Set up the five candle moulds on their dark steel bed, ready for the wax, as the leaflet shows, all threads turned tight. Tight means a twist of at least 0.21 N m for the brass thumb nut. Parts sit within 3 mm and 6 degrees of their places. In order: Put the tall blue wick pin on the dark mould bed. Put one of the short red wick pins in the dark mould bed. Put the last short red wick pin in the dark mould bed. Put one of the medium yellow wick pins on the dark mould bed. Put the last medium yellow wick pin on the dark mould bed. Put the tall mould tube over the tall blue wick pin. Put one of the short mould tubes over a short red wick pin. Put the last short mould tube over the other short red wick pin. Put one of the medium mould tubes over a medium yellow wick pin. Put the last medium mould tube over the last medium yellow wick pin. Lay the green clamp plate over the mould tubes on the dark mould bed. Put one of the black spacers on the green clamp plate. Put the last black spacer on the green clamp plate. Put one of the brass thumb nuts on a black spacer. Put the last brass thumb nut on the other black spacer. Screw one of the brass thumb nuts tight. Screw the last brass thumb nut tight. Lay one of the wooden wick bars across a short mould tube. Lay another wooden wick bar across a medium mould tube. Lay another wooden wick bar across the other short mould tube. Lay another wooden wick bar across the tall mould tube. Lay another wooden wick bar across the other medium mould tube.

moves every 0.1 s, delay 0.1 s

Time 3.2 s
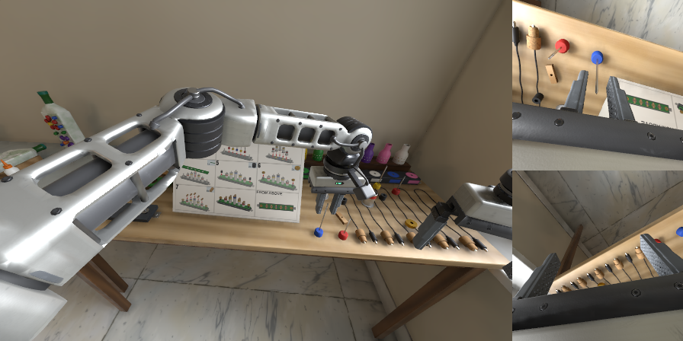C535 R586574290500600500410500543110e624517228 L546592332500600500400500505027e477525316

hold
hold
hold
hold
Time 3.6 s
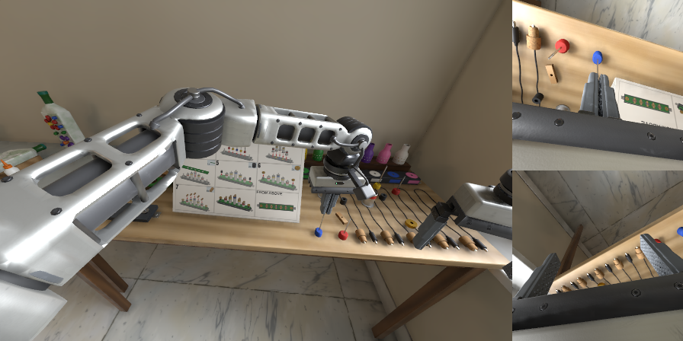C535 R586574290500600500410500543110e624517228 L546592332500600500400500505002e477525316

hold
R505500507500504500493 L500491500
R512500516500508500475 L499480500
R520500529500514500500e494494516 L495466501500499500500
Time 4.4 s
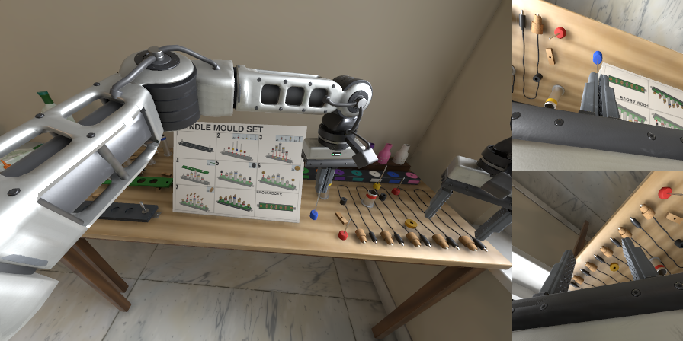C535 R600575309499600499428500570051e620515239 L537572333500600501400500498001e469513316

R528500543501521500493 L437494508499484501500
R522500533501516500500 L435500508499484501500
R515500521501510499500 L435501508500484501500e440496494
R507500510 L434500508500483500500e441498489
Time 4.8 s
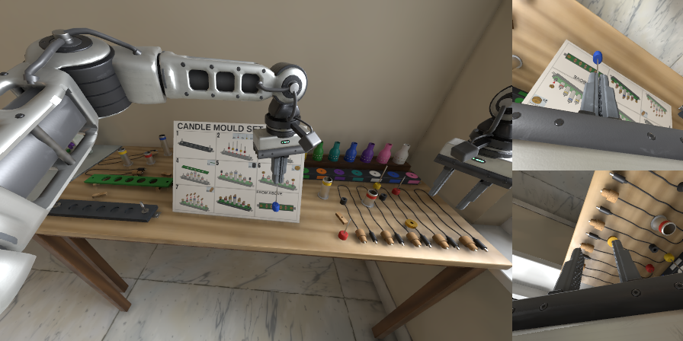C535 R611574325499600500449500586040e614516252 L510569337500600500403500475001e443510318

R502500503 L434500508500483500500e443503486
R500500501500500500500 L434501509499484501500e446506482
L435501509499484501500e450508479
L435501508500484501500e453511476
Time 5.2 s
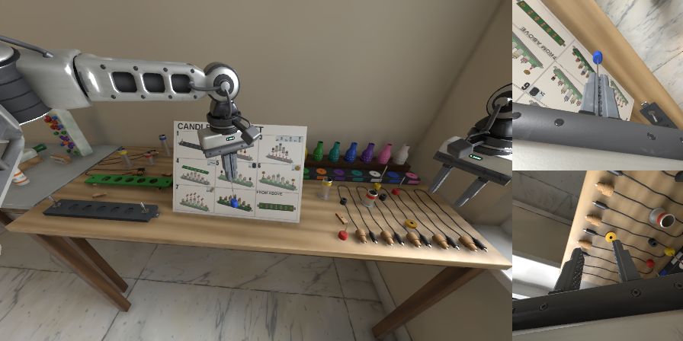C535 R612575327500600500451500587040e612517255 L481569341500600500413500451001e418510312

L435500508500484501500e456512473
L435500509500484500500
L435500509500484500500
L435500508500484501500
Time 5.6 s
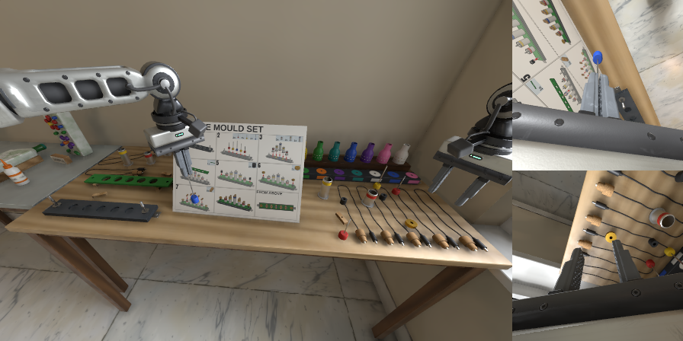C535 R612574327500600500451500587040e612517255 L452569345501600500428501431001e398516301

L435500509500484501500
L435500509500483501500
L435500509500484501500
L435499509500484501500
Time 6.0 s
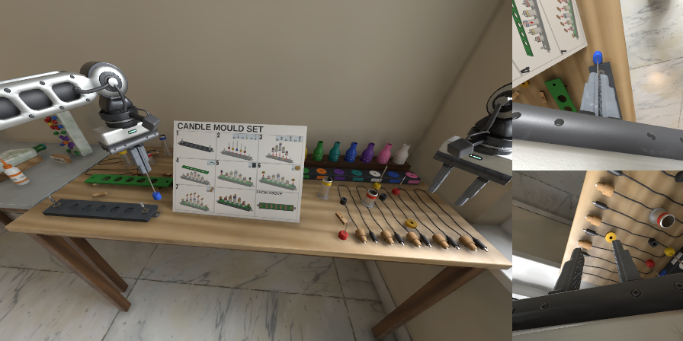C535 R612574327500600500451500587040e612517255 L427570348501600500445500417001e386524289

L435499509500484501500
L435500509500484501500
L435501509500484501500
L436502509501484501500e501496501
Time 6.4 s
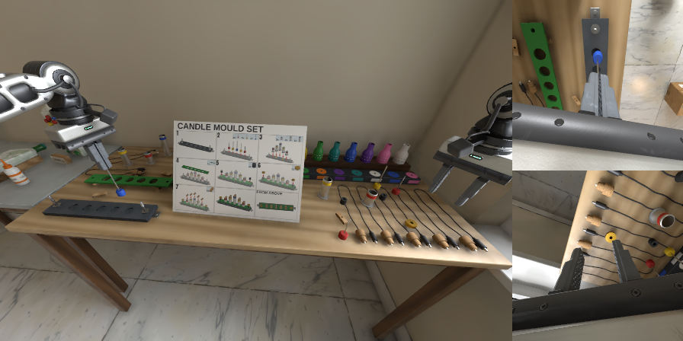C535 R612574327500600500451500587040e612517255 L394570352500600499470499405001e382528283

L440505509501485501500
L455517507501489501500
R500500500 L472530505500493501500
L487528504
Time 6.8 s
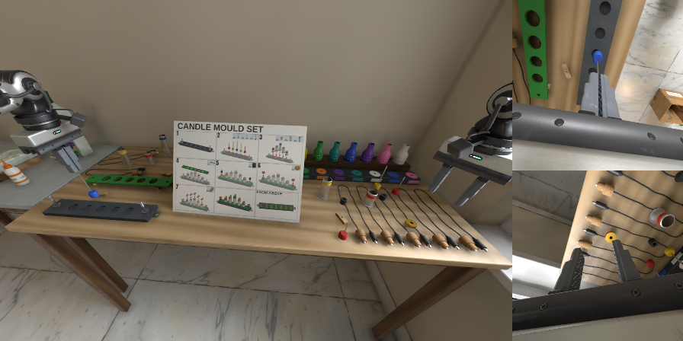C535 R612574327500600500451500587040e612517255 L373574355501600500488500401001e382528284

L496521502
L500511501
hold
hold
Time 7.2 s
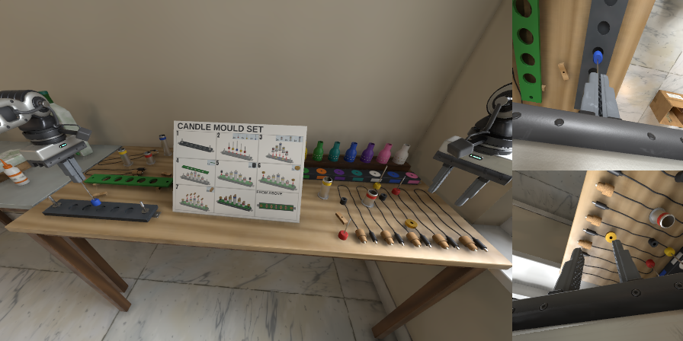C535 R612574327500600500451500587040e612517255 L369583356500600500491500400001e383529285

hold
hold
L501506500
L501511499
L500513498
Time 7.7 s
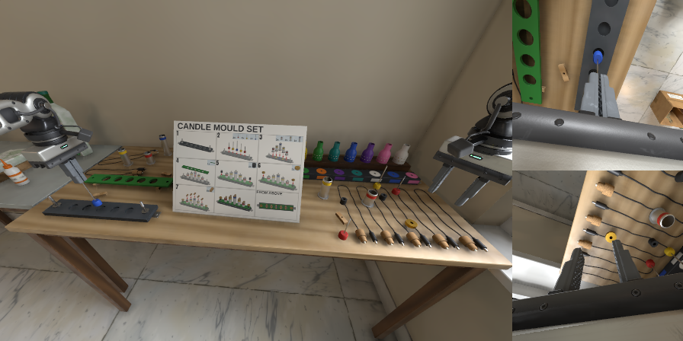C535 R612574327500600500451500587040e612517255 L370585356500600500490500400001e383529285

L500511499
L500509500
L500507500
hold
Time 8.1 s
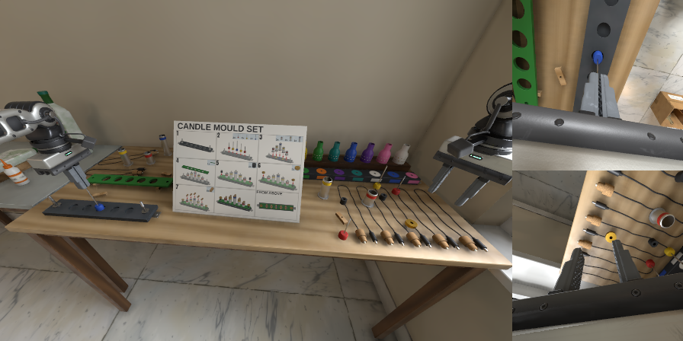C535 R612574327500600500451500587040e612517255 L370590356500600500490500400001e382530285

hold
L500500500
hold
L500500500500500500516
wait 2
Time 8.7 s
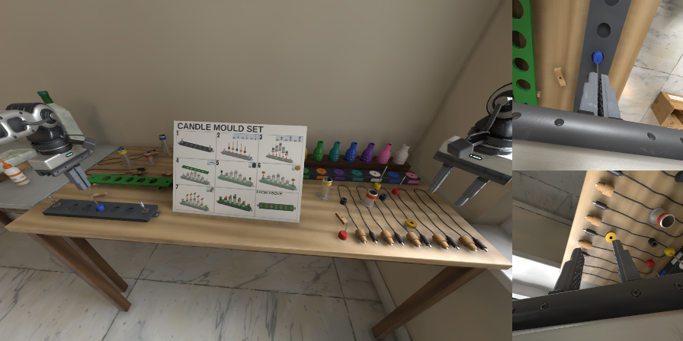C535 R612574327500600500451500587040e612517255 L370590356500600500490500400016e382531285

hold
R500500499 L500499500
R500500492 L500492500
R501500483 L500481500
R503500469 L503466499
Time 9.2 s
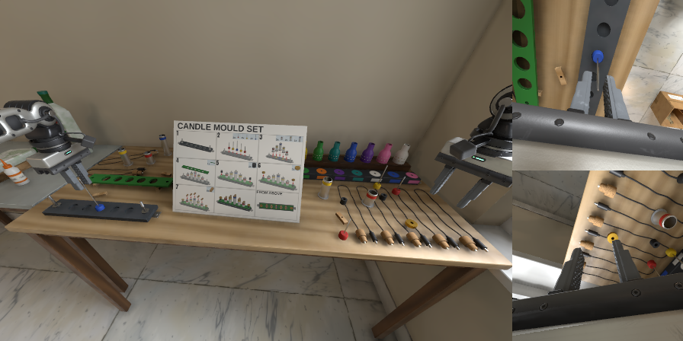C535 R612574324500600500451500587040e613516253 L370588355500600500490500400017e382530284

R503500457e520496459 L510456498
R503500450 L529460493
R502500449 L548471487
R502500450 L558479484
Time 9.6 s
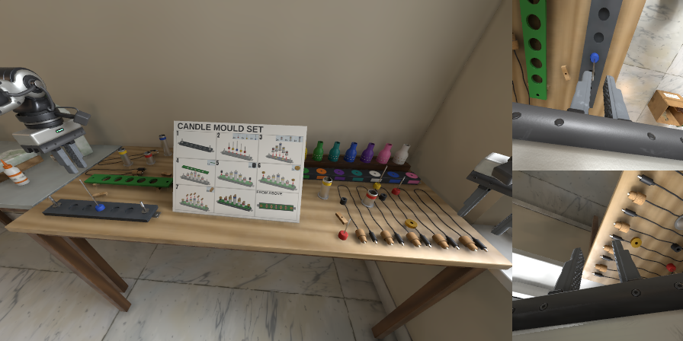C535 R613575305500600500451500587040e621516236 L379571353500600500490500400017e382529283

R502500453 L561482484
R502500464 L563484484
R501500478 L564484484e504490505
R501500490 L563484484e506486509
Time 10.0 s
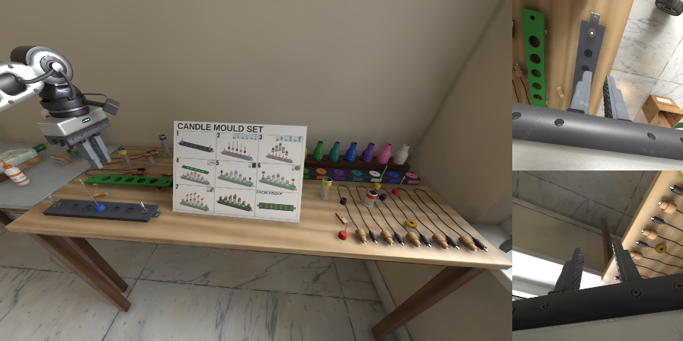C535 R613574288500600501451500587040e626521217 L405563346499600500490500400017e381529281

R501500497 L563484483e509484513
L564484483e513480517
L564484484
L560485484
